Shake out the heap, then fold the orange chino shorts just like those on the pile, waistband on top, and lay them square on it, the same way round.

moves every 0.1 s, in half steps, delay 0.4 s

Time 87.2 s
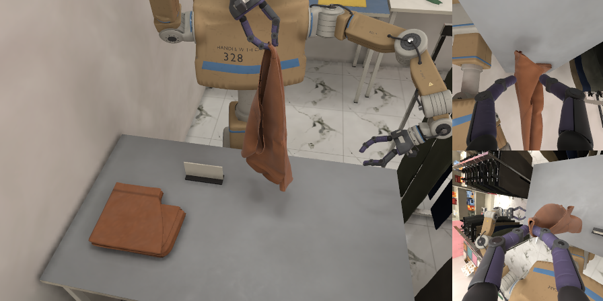C548 R524624451555578469420559505000t500496647i500512648e448598511 L608729443421561504495500400039t500528646i500473647e638659495

R495498502517536493500
R495498502517534493500
R496496503516534495500
R498496504515534492500e545510501
R497496505516534490500
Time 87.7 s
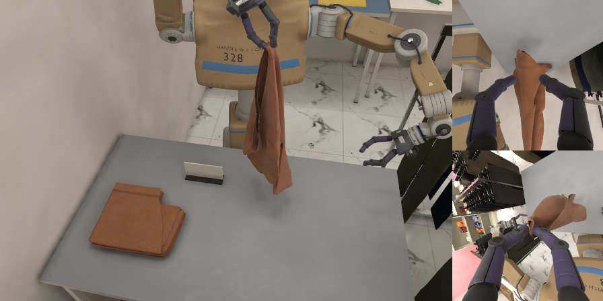C548 R524624450549580465430560538000t500496647i500512648e453597513 L608729443421561504494500400039t500528646i500473647e638659495

R495500504515534488500
R494500503516534486500e505502496
R494498503517534484500
R495498504517532484500
R497498505515532485500e505504498
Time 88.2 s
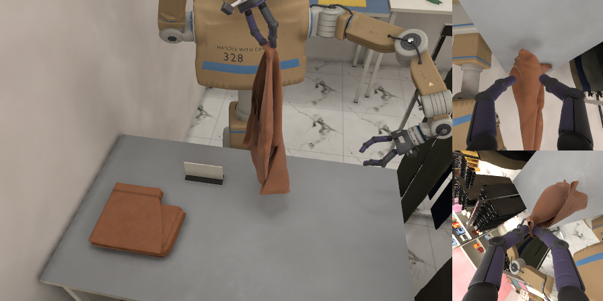C548 R523624450544582463449556565000t500496647i500512648e461598514 L608729443421561504494500400039t500528646i500473647e638659495

R497498505515532485500
R495498506516532486500e502502501
R495498504516532486500e504502500
R495498504517534484500
R497498505515532483500
